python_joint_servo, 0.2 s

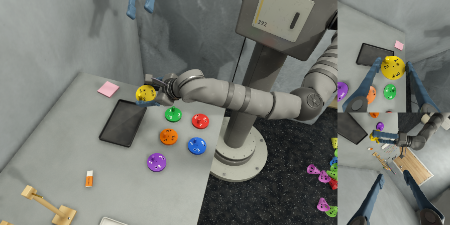R joints 59 101 -35 130 -86 45 -155, 482 -332 454, 78 47 -42, -25 84 48, 60. L joints 72 1 -68 68 -108 67 -27, 585 -244 210, 2 -77 -64, -91 -29 31, 73. Camera 981 185 873, -46 -37 -80, -62 78 -1
right.servo_j([1.024, 1.766, -0.611, 2.270, -1.504, 0.793, -2.697])
right.gripper.move(0.060)
left.servo_j([1.260, 0.019, -1.195, 1.180, -1.891, 1.176, -0.476])
left.gripper.move(0.073)

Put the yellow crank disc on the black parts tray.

right.servo_j([1.047, 1.806, -0.627, 2.255, -1.455, 0.783, -2.732])
left.servo_j([1.184, -0.064, -1.275, 1.140, -2.153, 0.972, -0.270])
left.gripper.move(0.061)
